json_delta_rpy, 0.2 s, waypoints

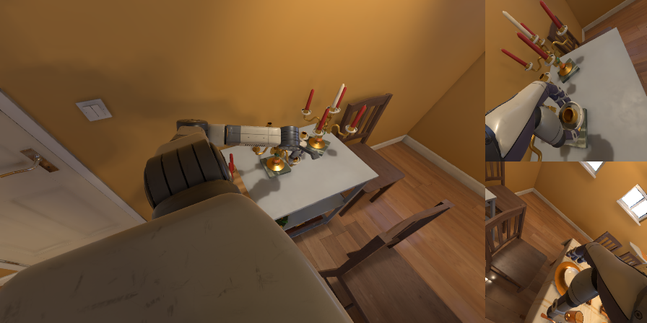R 486 -364 1315, 1 1 -100, 100 3 2, 96, tips 15 -12 123, 21 106 124, 4 106 125, -13 107 122, -28 104 102. L 509 456 1002, 1 6 -100, -91 -40 -3, 50, tips 15 -13 124, 24 -79 125, 6 -78 125, -10 -42 56, -22 -42 51. Base. Head 66 50. Camera 80 70 1601, 26 59 -77, 92 -40 0

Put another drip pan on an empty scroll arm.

{"right": {"position": {"x": 0.3, "y": 0.4, "z": 0.0}}, "left": {"position": {"x": 0.4, "y": 1.0, "z": -9.6}, "rotation": {"roll": 0.1, "pitch": 0.0, "yaw": 0.0}, "grip": 0.37, "thumb": {"thumb_x": 0.8, "thumb_y": -15.1, "thumb_z": -1.9}, "index": {"index_x": -0.9, "index_y": 8.3, "index_z": -0.8}, "middle": {"middle_x": -0.7, "middle_y": 7.7, "middle_z": -2.0}, "ring": {"ring_x": 0.2, "ring_y": 0.2, "ring_z": 0.3}, "little": {"little_x": 0.4, "little_y": 0.0, "little_z": -0.2}}, "head": {"pan": -0.1, "tilt": 0.0}}
